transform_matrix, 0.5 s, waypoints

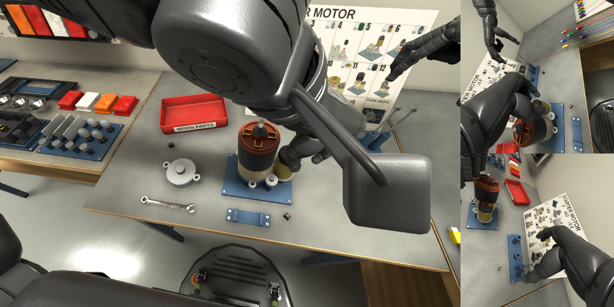R 461 -272 1063, 0 1 -100, 56 83 0, 92, tips 15 -7 124, 23 100 125, 6 100 125, -10 40 66, -22 39 60. L 291 -70 1035, 1 -1 -100, -51 86 -1, 11, tips 15 -28 124, 15 -65 125, 6 -43 74, -10 -40 66, -21 -39 59. Base. Camera 137 12 1269, 53 12 -84, 18 -98 -3
right matrix: -0.827 0.563 0.000 0.461 0.563 0.827 0.006 -0.272 0.003 0.005 -1.000 1.063; gripper: 0.092; thumb: 0.015 -0.007 0.124; index: 0.023 0.100 0.125; middle: 0.006 0.100 0.125; ring: -0.010 0.040 0.066; little: -0.022 0.039 0.060
left matrix: -0.862 -0.507 0.008 0.291 -0.507 0.862 -0.010 -0.070 -0.002 -0.013 -1.000 1.035; gripper: 0.011; thumb: 0.015 -0.028 0.124; index: 0.015 -0.065 0.125; middle: 0.006 -0.043 0.074; ring: -0.010 -0.040 0.066; little: -0.021 -0.039 0.059
base: 0.000 0.000 0.000

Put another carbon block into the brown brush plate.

right matrix: -0.826 0.563 0.000 0.461 0.563 0.826 0.006 -0.272 0.003 0.005 -1.000 1.063; thumb: 0.015 -0.007 0.125; index: 0.023 0.101 0.126
left matrix: -0.639 -0.769 0.005 0.265 -0.769 0.639 -0.002 -0.091 -0.001 -0.006 -1.000 0.883; little: -0.022 -0.039 0.059
